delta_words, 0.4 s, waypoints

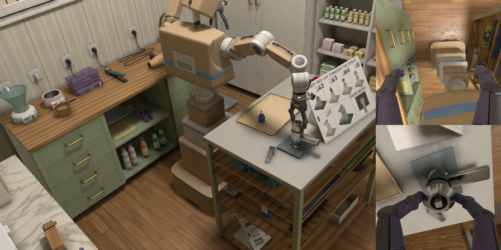R 371 1050 1370, -1 100 0, 38 0 -93, 47, tips 0 -31 145, 0 32 146. L 82 888 2316, 0 100 0, 68 0 -73, 126, tips 0 75 146, 0 -74 147. Base. Camera 2035, -8 58 81, 99 14 0

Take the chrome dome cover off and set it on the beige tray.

R left 4 up 38 away 4 ccw 2 close 15t500546476i500439459 L right 0 B500500500
